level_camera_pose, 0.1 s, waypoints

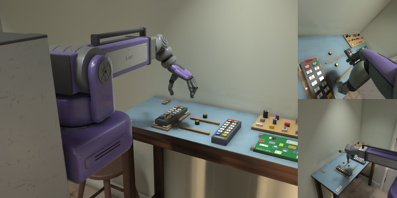R 127 415 1218, -6 100 1, 99 6 -13, 68, tips 15 6 122, 21 89 122, 4 89 123, -13 89 119, -28 90 104. Base. Camera 559, -1 34 94, 100 3 0
R532604555494600501599506487068t500500500i500500500m500500500r500500500l500500500 B500500500

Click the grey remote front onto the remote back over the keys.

R535602549493600500600507501068i500501500m500501500r500499500
